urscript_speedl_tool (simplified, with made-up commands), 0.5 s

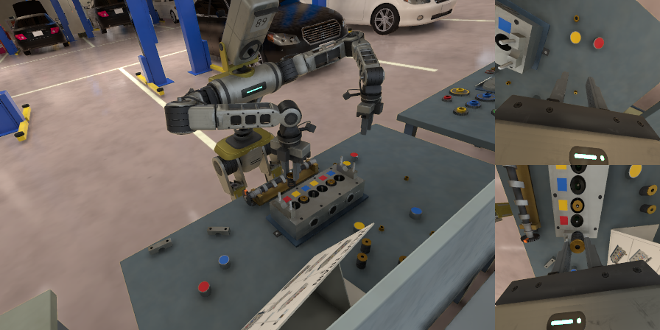R 67 528 672, -1 100 0, 75 0 -67, 26. L 396 556 944, 0 100 0, 67 0 74, 34. Base. Camera 758, -8 57 82, 99 14 0

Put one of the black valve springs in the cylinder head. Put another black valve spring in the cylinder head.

right: speedl(in_tool([0.018, 0.005, 0.147, 0.00, 0.00, 0.00]), a=5)
right: rq_move(218)
left: speedl(in_tool([0.000, 0.000, 0.000, 0.00, 0.00, 0.00]), a=5)
left: rq_move(176)
set_base([0.000, 0.000, 0.000])
